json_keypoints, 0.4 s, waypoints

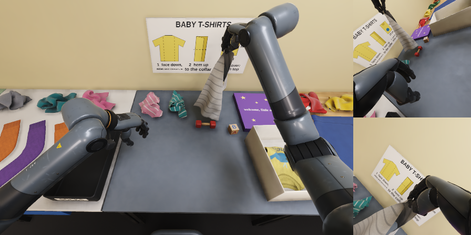R 724 -197 385, 36 8 -93, 90 24 36, 0, tips 16 44 121, 24 57 124, 6 57 123, -13 53 121. L 439 145 192, 0 -1 -100, -74 67 0, 36, tips 16 -20 124, 26 -72 125, 6 -73 125, -15 -73 121. Base. Head 0 49. Camera 128 0 659, 66 0 -75, 0 -100 0
{"right": {"points": [681.1, -206.5, 496.9, 714.7, -199.3, 381.5, 732.7, -194.6, 388.8], "thumb": [16.1, 44.4, 120.9], "index": [24.4, 56.7, 123.9], "middle": [5.6, 57.4, 123.1], "ring": [-13.1, 53.2, 121.0]}, "left": {"points": [439.5, 146.7, 311.6, 418.3, 164.2, 191.5, 459.5, 126.8, 191.7], "thumb": [16.4, -20.4, 123.6], "index": [25.8, -72.5, 125.1], "middle": [5.6, -72.6, 124.6], "ring": [-14.9, -72.9, 120.9]}, "base": [0.0, 0.0, 0.000], "head": [0.002, 0.850]}

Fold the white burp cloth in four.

{"right": {"points": [661.8, -185.0, 529.9, 695.9, -177.6, 414.7, 713.9, -172.9, 422.0], "thumb": [20.4, 67.6, 108.7], "index": [23.4, 39.9, 116.6], "middle": [5.6, 50.7, 120.0], "ring": [-13.3, 53.8, 121.1]}, "left": {"points": [440.4, 146.7, 312.2, 419.0, 164.2, 192.2, 459.8, 126.8, 192.2], "thumb": [16.4, -20.2, 123.7], "index": [25.7, -71.9, 125.0], "middle": [5.6, -72.1, 124.6], "ring": [-14.7, -72.0, 120.9]}, "base": [-0.1, 0.0, 0.000], "head": [0.000, 0.850]}
